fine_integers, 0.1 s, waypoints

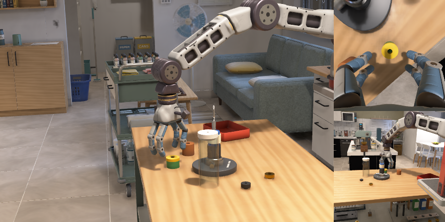R 927 240 60, 0 0 -100, 77 64 0, 76, tips 18 -46 147, 18 46 146, -18 46 147, -18 -46 146. Camera 1114 1885 572, -11 -97 -23, -99 12 -3
92660,23989,5977,13392,28408,-3,7634,1829,-4622,14650,1842,4613,14648,-1842,4632,14658,-1842,-4644,14631

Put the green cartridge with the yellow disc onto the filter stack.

92731,24021,3813,13395,28408,-5,5396,1830,-3359,14652,1842,3383,14648,-1842,3401,14658,-1842,-3414,14631
